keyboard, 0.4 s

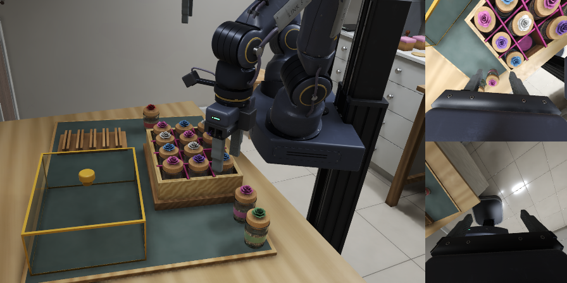R -67 260 1328, 0 100 0, 6 0 100, 110. L 54 391 646, 0 100 0, 51 0 86, 60. Base. Camera 1384, 3 48 87, 100 -7 0

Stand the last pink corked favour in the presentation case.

L> d36 f11 s28
